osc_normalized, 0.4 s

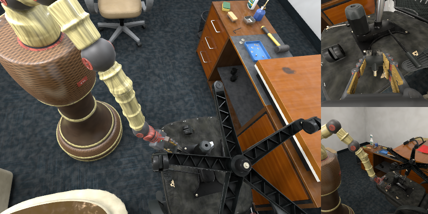R 745 71 667, 67 26 -69, 29 -95 -8, 48. Camera 783 -298 1729, -22 45 -87, 82 56 9

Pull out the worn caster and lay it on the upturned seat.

[0.026, 0.009, -0.031, 0.000, -0.005, 0.001, 0.03]
